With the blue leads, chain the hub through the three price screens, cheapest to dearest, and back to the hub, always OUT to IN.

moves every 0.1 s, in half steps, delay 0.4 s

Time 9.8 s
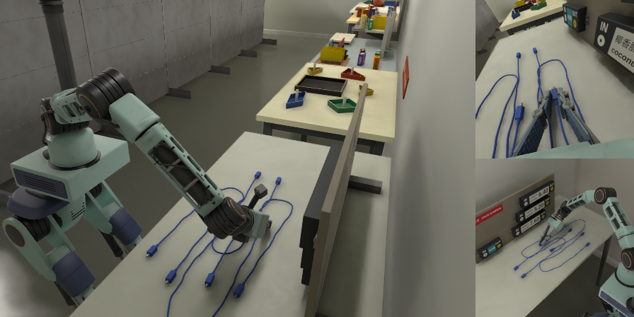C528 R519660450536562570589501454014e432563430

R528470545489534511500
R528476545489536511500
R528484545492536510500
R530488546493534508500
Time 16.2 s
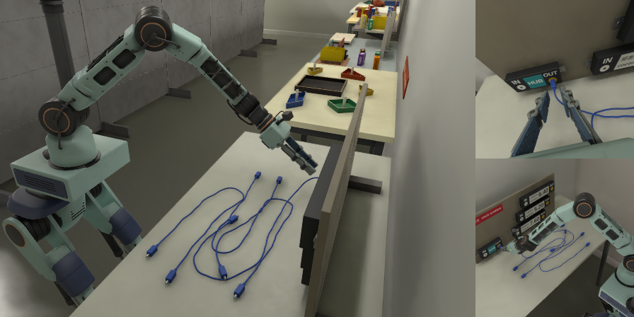C528 R556640498573563475468499405028e444537492

R441498448501466515500
R440504443502464511500
R439508441501464509500
R438508438499464502500
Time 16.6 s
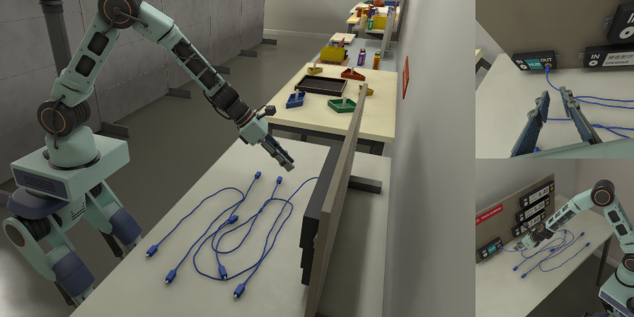C528 R538636492568573494492499400028e428524485

R438508442502462494500
R443506442504464489500
R445506443505466487500
R441510441508466486500
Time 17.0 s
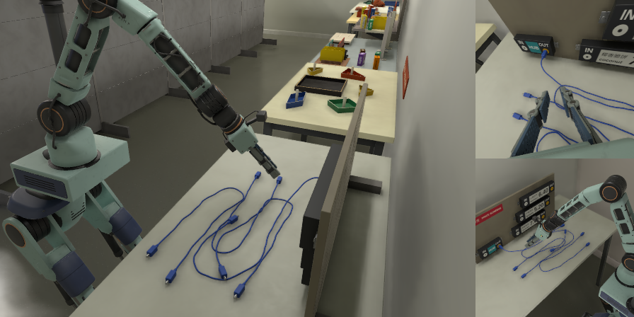C528 R525636480561579512519500402028e420519481

R440514439509464486500
R437522435508464490500
R432532436507464494500
R435542439504468495500
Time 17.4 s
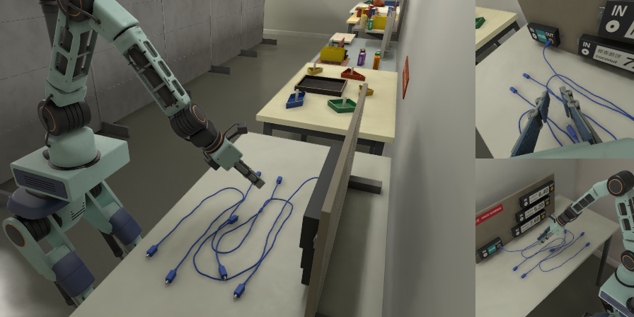C528 R511637468560574530544500410028e414520467

R441550446503472499500
R458542463500482500500
R474528477
R488514491
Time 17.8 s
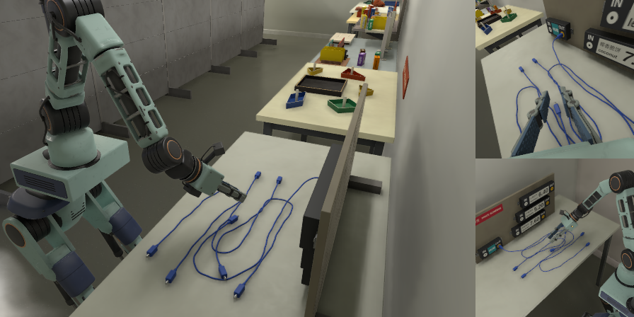C528 R497642454555567550567501425028e414526452

R497504497499500502500
R502500501
hold
hold
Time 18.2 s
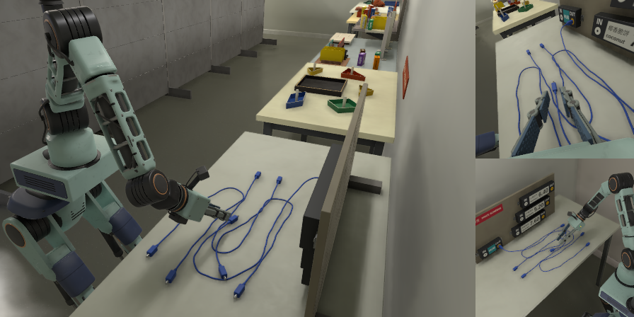C528 R487650446548566558576501435028e416534442

hold
hold
R508506512
R517512523500502500500
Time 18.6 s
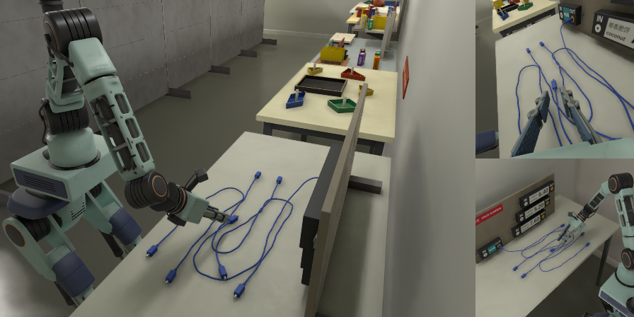C528 R487651445548566558576501435028e416534442

R524520533499502502500
R527524536
R526528533
R521530529498502499500
R513526518
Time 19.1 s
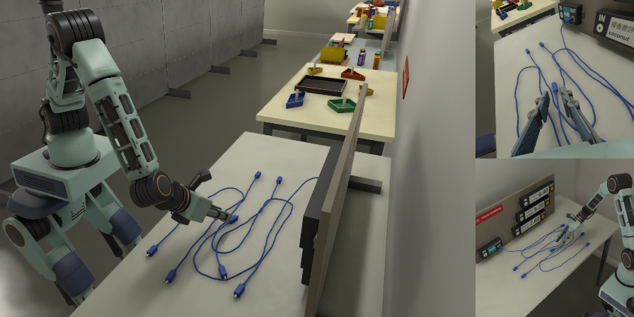C528 R489653449548566557576501435028e417534443

R507518509
R504508501
hold
hold
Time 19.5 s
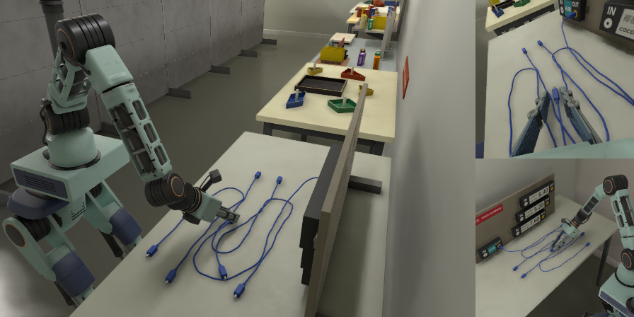C528 R495659456548567556575501434028e422537443

R500500500500500500486
hold
hold
hold
R500502500
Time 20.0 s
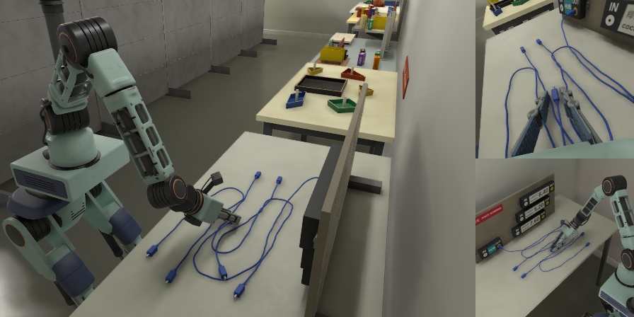C528 R495661456548567556575501434028e423539442

R500506500
R500510500
hold
R500508500499500502493
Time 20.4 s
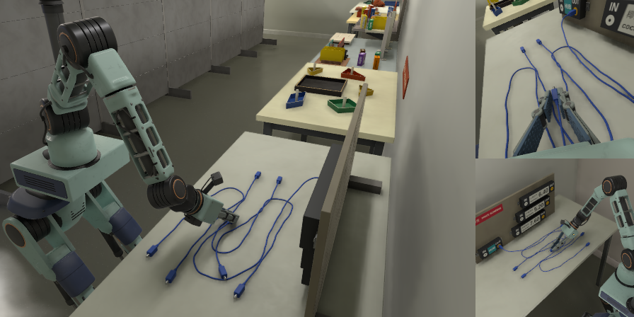C528 R495661456548567556575501434015e423539442

R500508500499500502493
R500508500500500500493
hold
R500508500499500502500
hold
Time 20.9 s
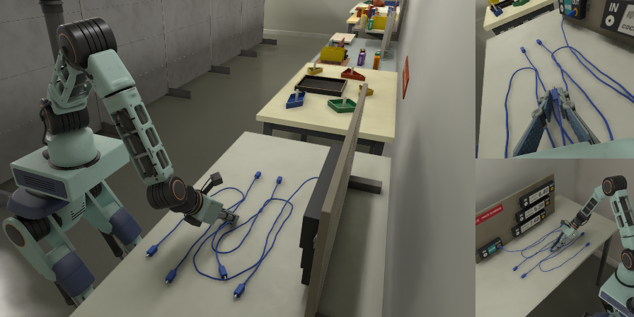C528 R495661456549567557575501434015e423539442

hold
hold
R503486499503504499500
R507462498506508496500
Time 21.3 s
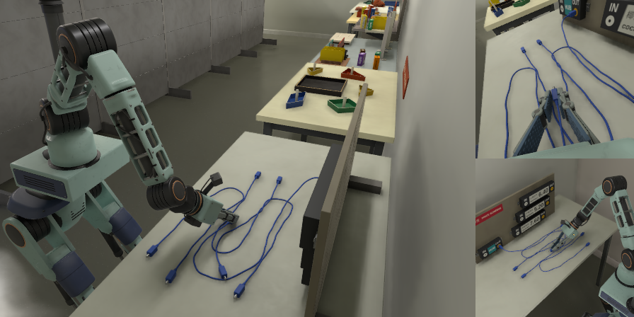C528 R495661456549566557576501434014e423539442

R515436499506518496500
R520428497504530495500
R529432498501536498500
R533444498497536503500
R537452499495536509500
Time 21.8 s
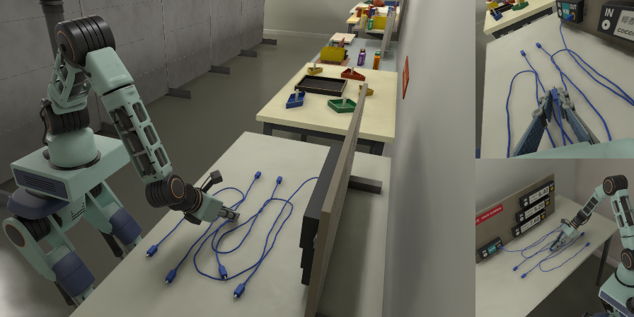C528 R496657456551565556573501432014e421537443

R537458499493534512500
R539464500492534514500
R541468498494534515500
R542468497495534513500
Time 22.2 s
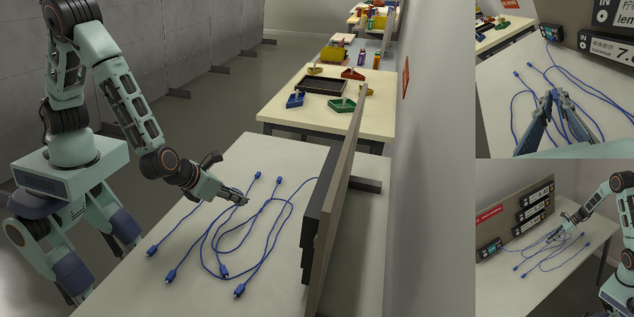C528 R502643455564564542554501416014e414526452

R544468495496536509500
R546468496499538504500
R547470494500538500500
R547474494500536494500
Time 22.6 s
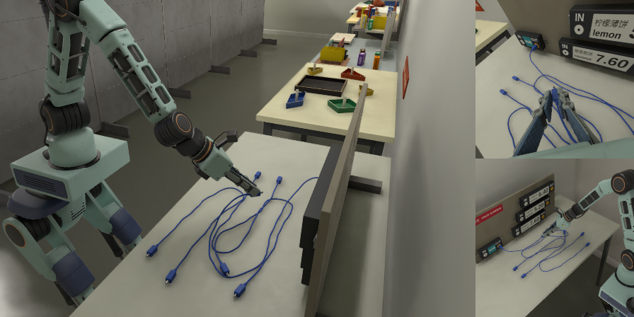C528 R511634455565573522531501405014e411519466

R552474494498536489500
R554476493498538489500e514506490
R557478490498536489500e522514481
R566484484497534490500e539522487
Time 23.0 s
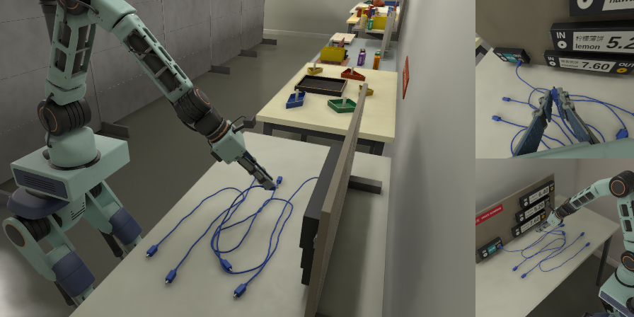C528 R520628453565576502504500400014e412517475

R569492481498532493500
R557500485498520495500
R537504486498508495500
R518502492
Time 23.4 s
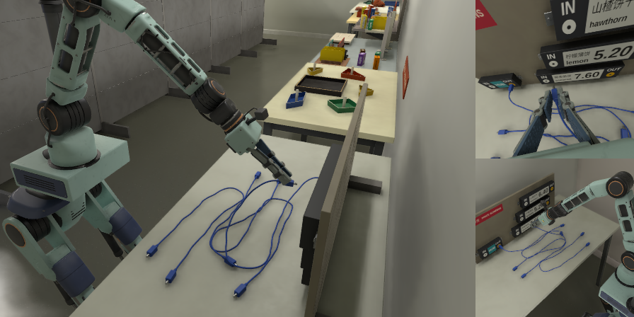C528 R532623452569570482476499403014e416518474

R505500498
R500498500
hold
hold
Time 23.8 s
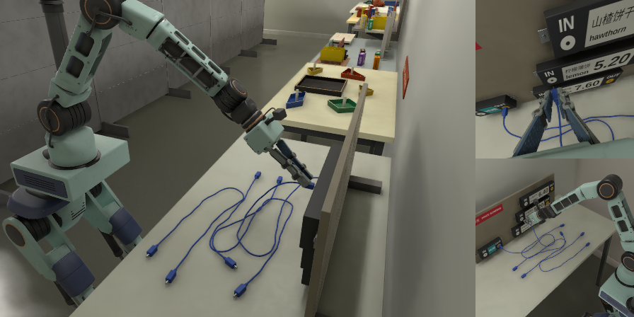C528 R544623448568567470461499408014e425524473

hold
hold
hold
R507500498
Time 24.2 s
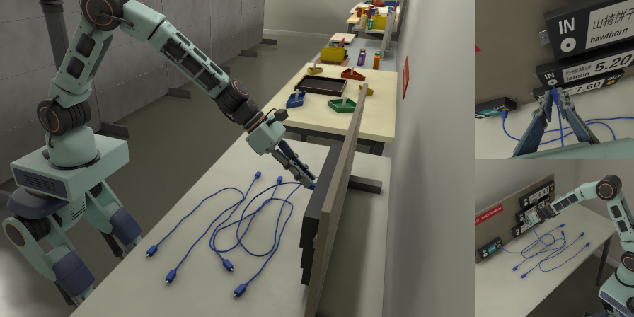C528 R545623448569566470461499408014e426524473

R511500498
R514500497
R512498496
R512500496
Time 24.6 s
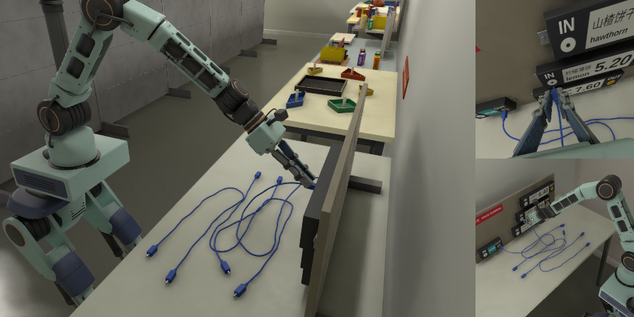C528 R545623448569566470461499408014e426524473

R512500496
R515500495
R518500492
R525500490
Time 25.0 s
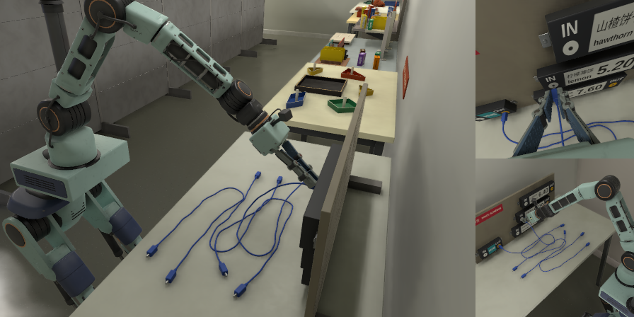C528 R547622447569566470461499408014e427525473

R525502490
R522502491
R525502490
R527502491
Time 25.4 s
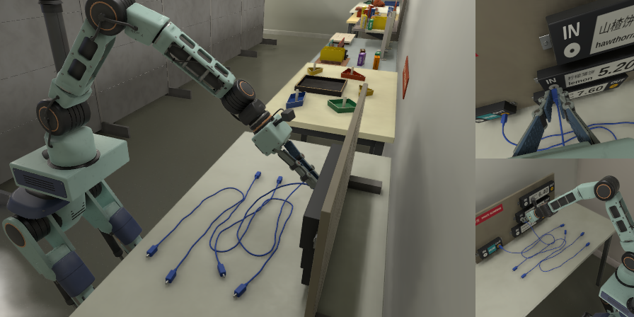C528 R549622446568567470461499408014e429527472

hold
hold
hold
hold
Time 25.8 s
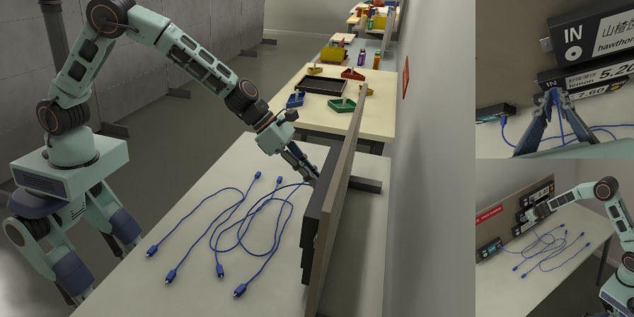C528 R550622446568567471461499408014e430528470

R520502493
R513502494
R505502498
R497502501
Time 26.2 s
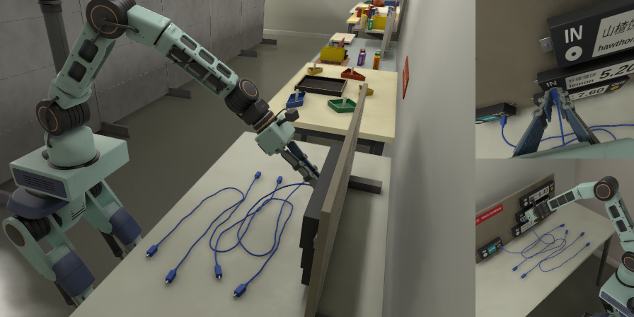C528 R550622446568567471461498408014e430528470

R497502501
hold
hold
hold
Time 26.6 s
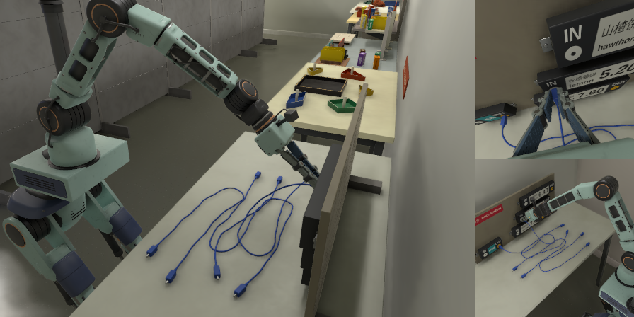C528 R550622446568567470461499408014e429527471

R500502500500500500514
hold
R500500500
hold
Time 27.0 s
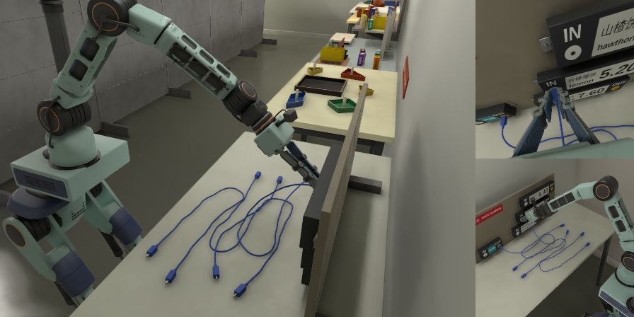C528 R550622446569566470461499408014e429527472

hold
hold
R483490506
R460480515501504503500
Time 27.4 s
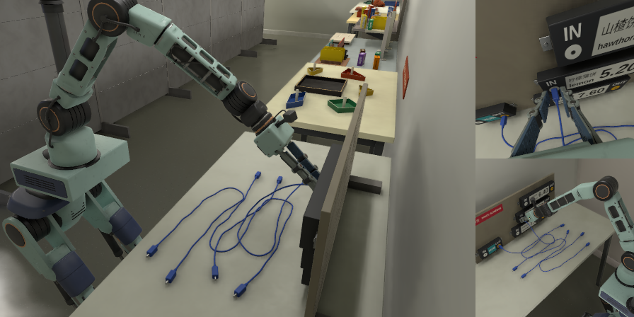C528 R550623446569566470461499408028e429527472

R440472522501518503500
R433476524501530503500
R434484516501536503500
R442494501501538503500
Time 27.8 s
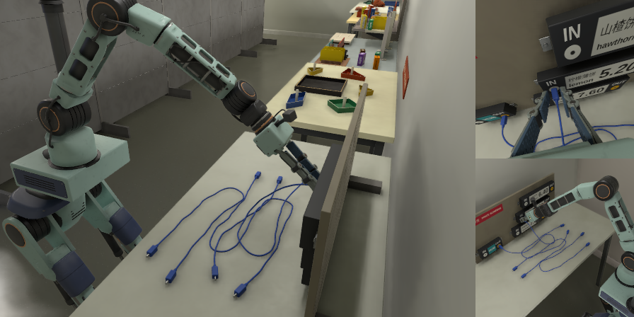C528 R549622447569566470461499408028e428526472

R450508490501538503500
R458516482501538503500
R467522475501538503500
R476526472501538503500
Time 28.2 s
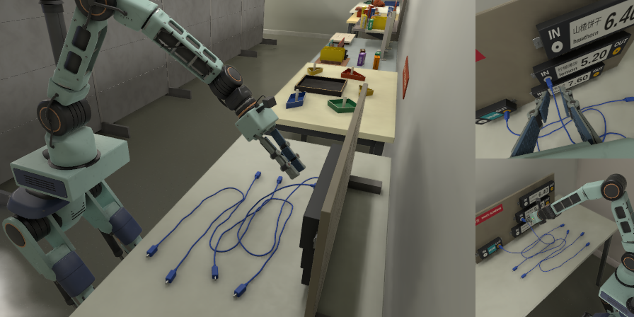C528 R535616451562567459445499417028e420519479

R480528469499538502500
R484528468500538500500
R486528469500538500500
R489530468500538500500
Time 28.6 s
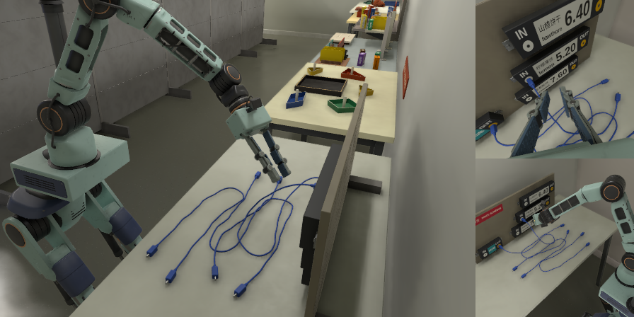C528 R526619447547568444424499435028e421520482

R489528468500536500500
R487528465498536499500
R489528468497536501500
R489530468497538501500
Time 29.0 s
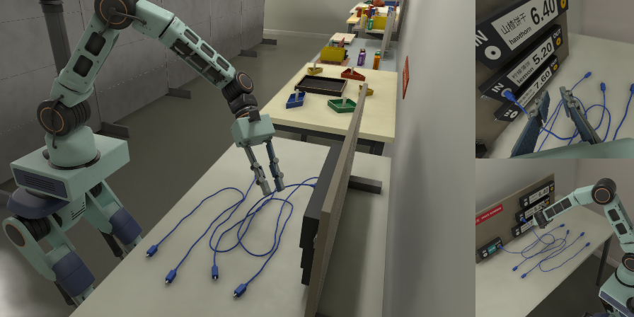C528 R522625440529568433408499460028e430526482

R487530465497538501500
R488530463496536499500
R487532461496536499500
R488532459497536501500
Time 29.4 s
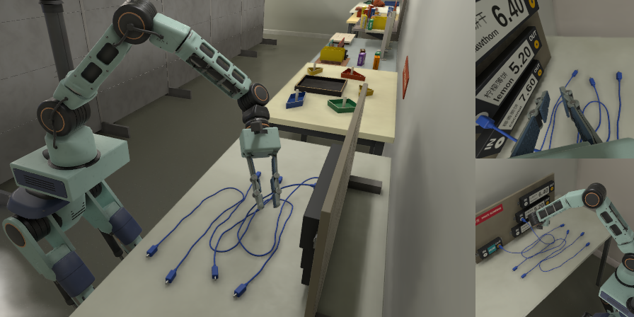C528 R519631433509568427401499486028e440534481

R486534458497538501500
R483536455497536501500
R482538452497534501500
R482538451497532501500
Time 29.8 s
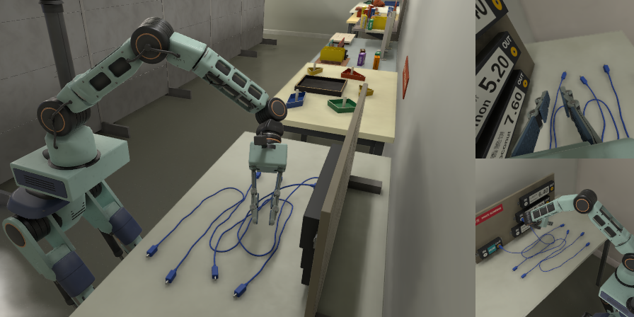C528 R516637425488566426401499515028e449545479

R485532460498520499500
R489522472498508499500
R494510487
hold
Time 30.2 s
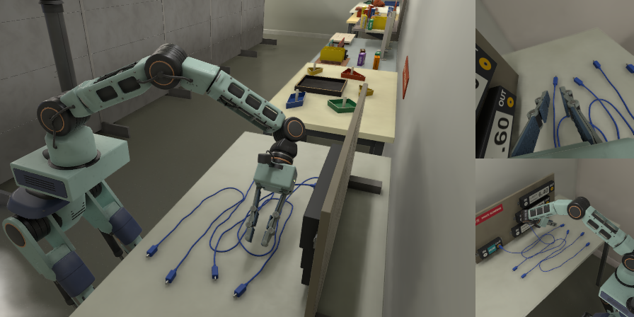C528 R513645416468564431409499542028e457560474

R500500500
hold
hold
R500500500
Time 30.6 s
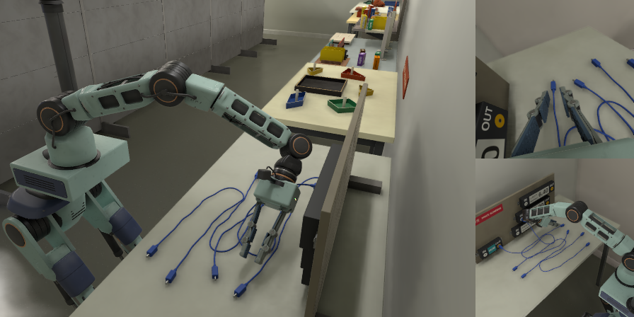C528 R510650410461564434414499551028e460568470

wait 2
R497500492506504496500
R494500483514506492500
R490500475519508488500
R491502473523510485500
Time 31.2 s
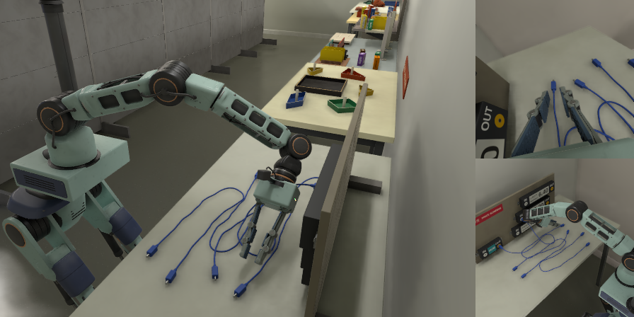C528 R510650409461564433413499550028e459568470

R490504470523512483500
R488506470523512483500
R488514474523510485500
R490522477518508487500
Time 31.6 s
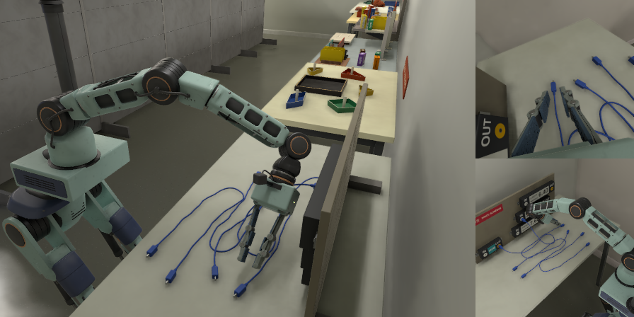C528 R509651406462573443416500554028e457565465

R490530481511504493500
R490536486
R493530489
R496518494
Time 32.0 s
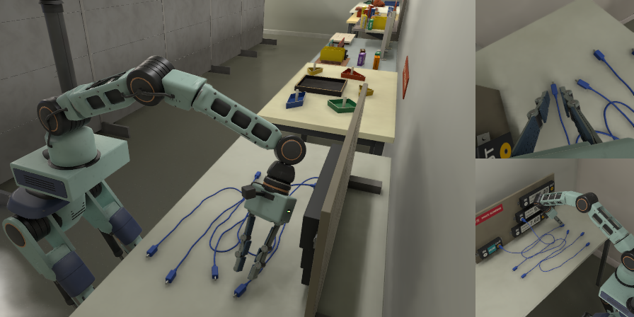C528 R506653400468585459421499561028e451562455

R498506499
R498502499
hold
R500500500500500500486
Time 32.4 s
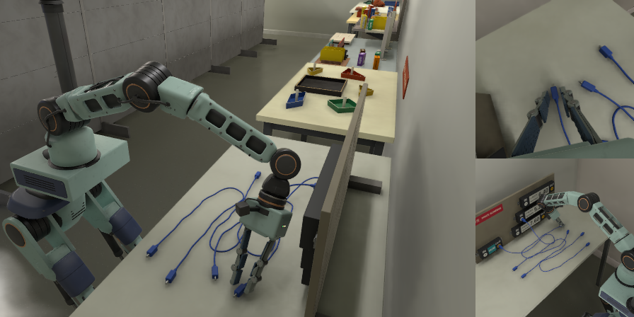C528 R504660397469587462421498562028e450564451

hold
hold
hold
hold
R500504500
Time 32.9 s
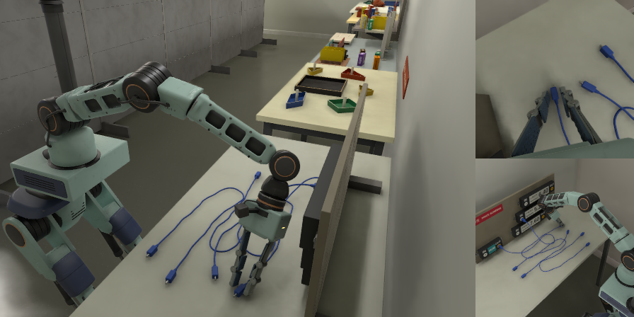C528 R504660397469587462421499562028e450564451

R500508500
hold
hold
R500510500500500500493
R500510500500500500493
